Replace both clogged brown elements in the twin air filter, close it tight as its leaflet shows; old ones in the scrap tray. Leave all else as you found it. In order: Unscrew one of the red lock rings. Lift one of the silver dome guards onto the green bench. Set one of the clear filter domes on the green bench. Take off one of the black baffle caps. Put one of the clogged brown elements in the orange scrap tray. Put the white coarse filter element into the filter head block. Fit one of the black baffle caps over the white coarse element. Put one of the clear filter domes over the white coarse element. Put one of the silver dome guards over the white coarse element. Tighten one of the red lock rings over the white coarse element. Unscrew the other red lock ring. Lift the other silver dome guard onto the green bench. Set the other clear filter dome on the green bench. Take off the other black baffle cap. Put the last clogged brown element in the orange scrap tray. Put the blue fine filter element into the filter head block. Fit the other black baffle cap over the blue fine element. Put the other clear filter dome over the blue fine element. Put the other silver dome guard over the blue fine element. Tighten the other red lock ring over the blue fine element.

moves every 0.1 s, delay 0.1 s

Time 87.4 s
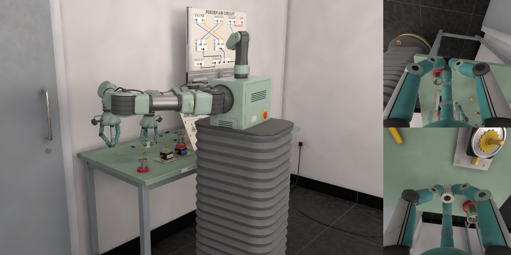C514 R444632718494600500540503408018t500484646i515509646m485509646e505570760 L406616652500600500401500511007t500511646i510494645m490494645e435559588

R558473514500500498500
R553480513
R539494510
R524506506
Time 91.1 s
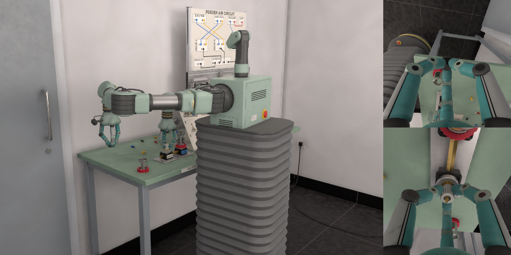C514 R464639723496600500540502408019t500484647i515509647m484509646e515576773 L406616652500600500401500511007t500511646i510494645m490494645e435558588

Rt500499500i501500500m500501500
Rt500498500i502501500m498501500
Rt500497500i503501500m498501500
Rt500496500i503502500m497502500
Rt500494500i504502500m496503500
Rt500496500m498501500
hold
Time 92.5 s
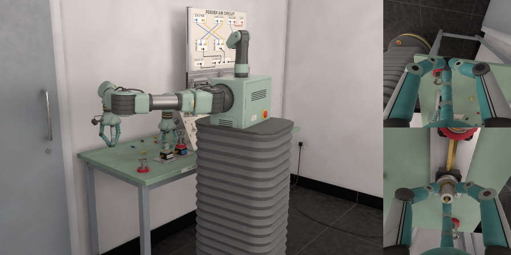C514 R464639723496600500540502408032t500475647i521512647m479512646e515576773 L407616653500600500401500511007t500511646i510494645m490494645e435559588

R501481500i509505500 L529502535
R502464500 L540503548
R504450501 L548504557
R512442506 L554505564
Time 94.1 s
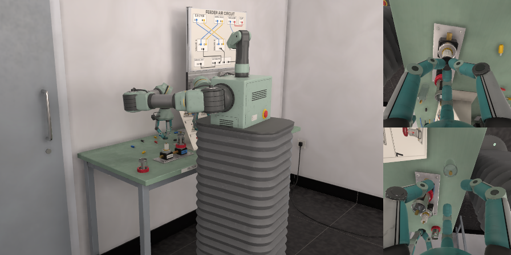C514 R511622747499600500540500408053t500465647i530517647m470517647e555563799 L463627721500600499401500511007t500511646i510494645m490494645e433568657

R506537500 L501508500
R502522499
hold
hold
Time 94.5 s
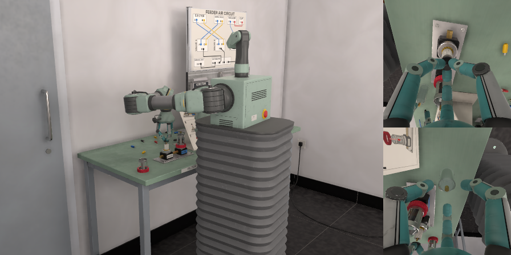C514 R513633748500600500540500408053t500465647i530517647m470517647e559571800 L463630722500600500401500511007t500511646i510494645m490494645e434571659

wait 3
Li469519472
hold
R498499497 L499499498
hold
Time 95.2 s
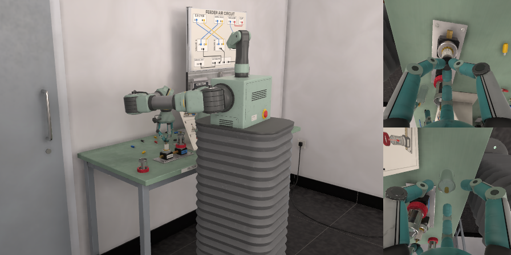C514 R513634748500600500540500408053t500465647i530517647m470517647e559572800 L464630722500600500401500511007t500511646i510494645m490494645e434571659

R498499497 L499499498
hold
hold
hold
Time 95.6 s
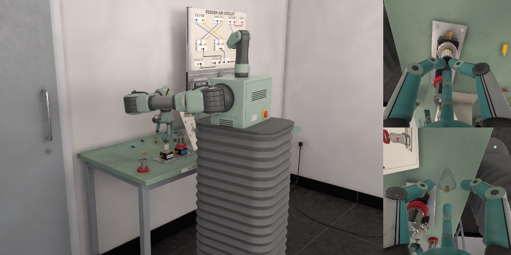C514 R513634747500600500540500408053t500465647i530517647m470517647e558572800 L463630722500600500401500511007t500511646i510495645m490494645e434571658

L501501499
L501504499
L501507499
L501507499
L500505499
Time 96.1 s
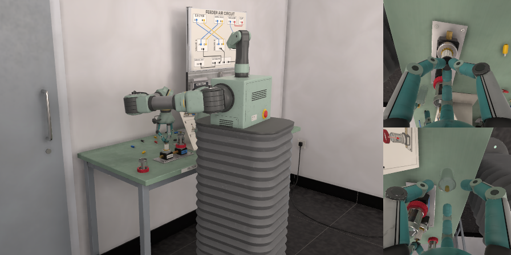C514 R513634747500600500540500408053t500465647i530517647m470517647e558572800 L463632722500600500401500511007t500511646i510495645m490494645e434573658

hold
hold
hold
hold
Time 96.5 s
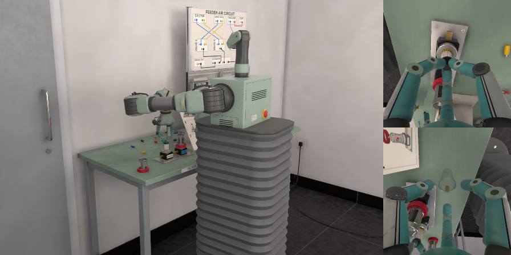C514 R513634747500600500540500408053t500465647i530517647m470517647e558572800 L463633722500600500401500511007t500511646i510495645m490494645e434573658

L501502498
L501504498
L501506498
L500507498
hold
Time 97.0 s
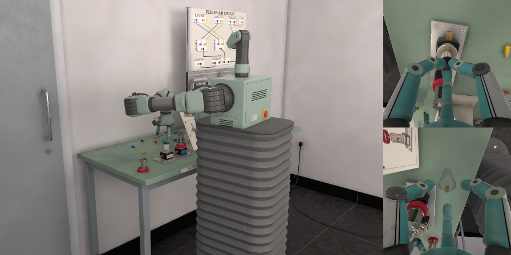C514 R513634747500600500540500408053t500465647i530517647m470517647e558572800 L463633722500600500401499511007t500511646i510495645m490494645e434574658

hold
L501503498
L501500498
L501497498
L501495498
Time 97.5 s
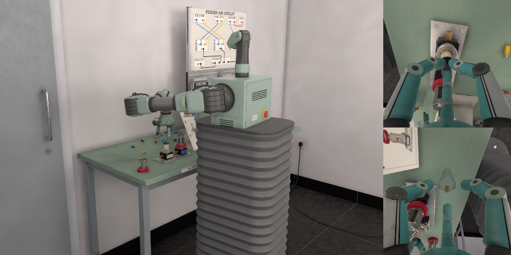C514 R513634747500600500540500408053t500465647i530517647m470517647e558572800 L463633722500600500401500511007t500511646i510495645m490494645e434574659

hold
hold
L500495498
hold
hold
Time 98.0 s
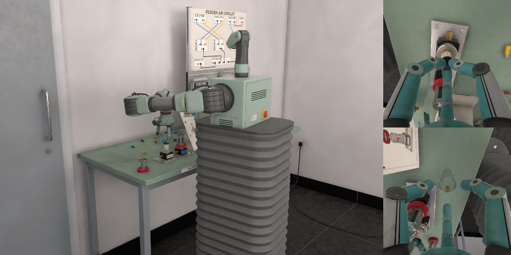C514 R513634747500600500540500408053t500465647i530517647m470517647e558572800 L463633722500600500401500511007t500511646i510495645m490494645e434573659

R500506498 L500497498t500487493i482510488m517509489
R500514497 L500499498t500501500i499500500m501500500
R500525497 Lt500502500i501499500m499499500
R500532498 Lt500502500i502499500m498499500
R500537499 Lt500503499i503499499m498499499
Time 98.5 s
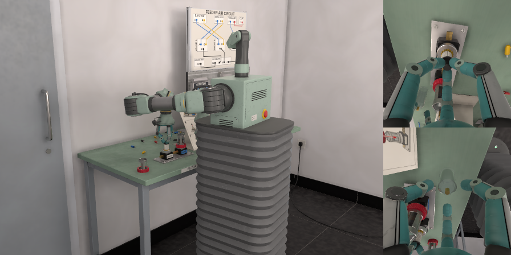C514 R513639747500600500540500408053t500465647i530517647m470517647e558576799 L463633722500600500401500511012t500514646i512493646m488493646e434573658

R500538499 L500498499t500499499i500501499m501501499
R501534499 L501491499t500508500i507496500m493496500
R501528499 L500482498t500517501i515491501m484490500
R501517498 L497471491t500521501i518489501m480488500
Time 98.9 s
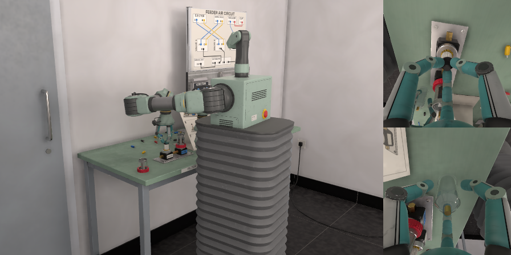C514 R512651747500600500540500408053t500465647i530517647m470517647e559584798 L463632722500600500401500511021t500519646i516492645m484491646e434572658

L491467482m487492501
R500502499 L481477466
L472493451
L465506439
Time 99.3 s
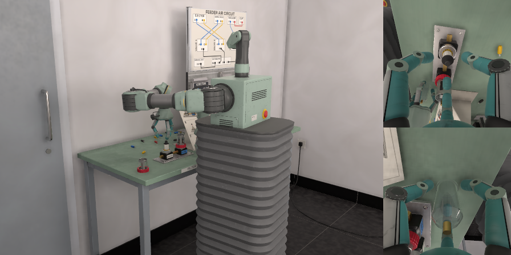C514 R513654747500600500540500408053t500465647i530517647m470517647e559585798 L461624718500600500401500511056t500536647i531482646m468481647e432567654

L463512434
L463514434
L464515435
L466517439
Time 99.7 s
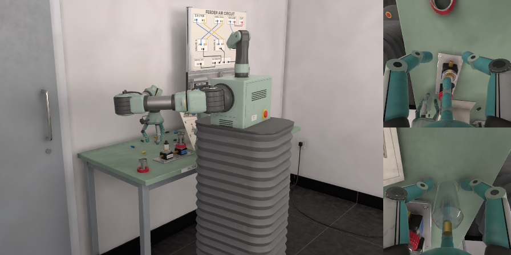C514 R512654747500600500540500408053t500465647i530517647m470517647e559585798 L447628696500600500401500511058t500537647i532482646m468481647e427568626

L470520446
L479523461
L488523477
L495517490
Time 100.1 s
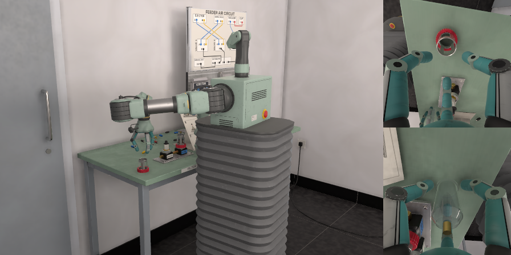C514 R512654747500600500540500408053t500465647i530517647m470517647e559585798 L438635680500600500401500511058t500537647i532482646m468481647e429571610

hold
hold
Rt500505500i496498500m503498500
Ri495497500m504497500
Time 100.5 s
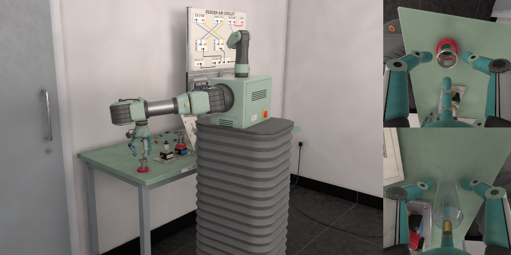C514 R512654747500600500540500408053t500465647i530517647m470517647e559585798 L437638679500600500401500511058t500537647i532482646m468481647e429573609

Rt500506500
R501499499t500505500i495497500m504497500
Rt500505500i495497500m504498500
Rt500505500i495497500m504498500
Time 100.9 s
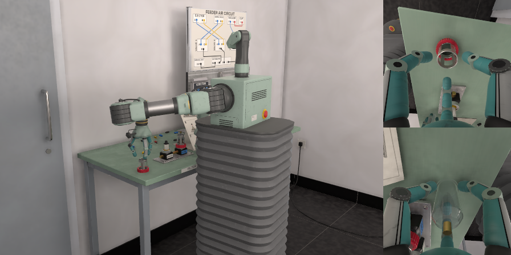C514 R512654747500600500540500408039t500473647i524514647m475514647e559585798 L437638679500600500401500511058t500537647i532482646m468481647e429573609

Rt500506500i495497500m504498500
Rt500501500i499500500m504498500
Rt500503499i496497498m503498499
Rt500508496i489493495m509494496
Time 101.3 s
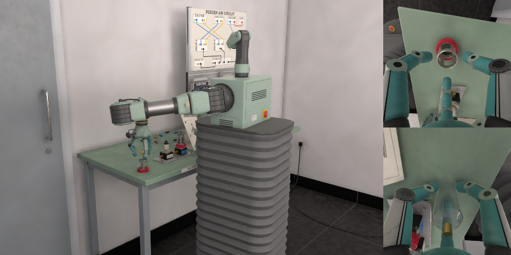C514 R512654747500600500540500408034t500476647i522513647m478513647e559585798 L437638679500600500401500511058t500537647i532482646m468481647e429573609

Rt500511495i487492493m512493494
Rt500510496i488493495
Rm511494495
hold
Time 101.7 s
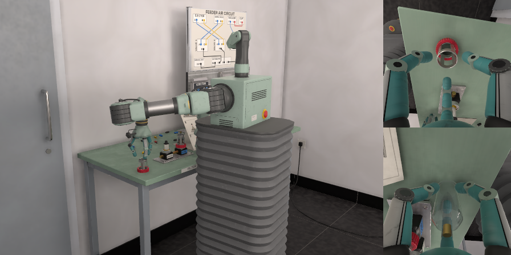C514 R512654747500600500540500408032t500477646i520512646m479512646e559585798 L437638679500600500401500511058t500537647i532482646m468481647e429573609

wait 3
R502499500 L502499500
hold
hold
R501499500
hold
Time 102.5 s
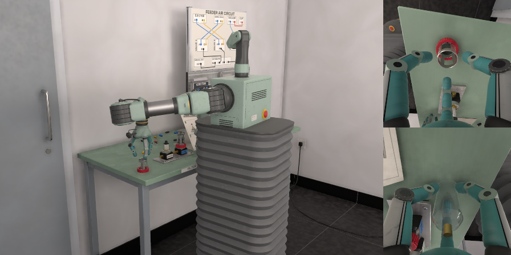C514 R513654747500600500540500408032t500477646i521512647m479512646e559585798 L437638679500600500401500511058t500537647i532482646m468481647e429573609

hold
R501491500 L501505500
R501481500 L500511500
R501464500 L500517499
R500450500i489492494 L500518499
R501438499 L501513499
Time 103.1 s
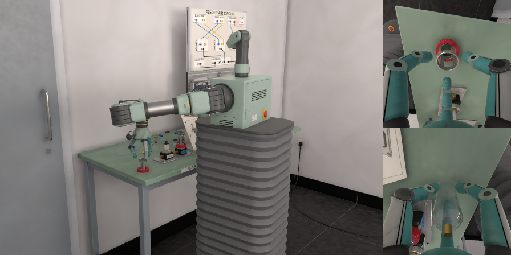C514 R513650747500600500540500408032t500477646i521512647m479512646e559583799 L437641679500600500401500511058t500537647i532482646m468481647e429574609

R500432499
R498429497t500510496i488492495m512494495
R491431494t500511496i486491494m514493494
R476443486t500513495i485490493m515492493
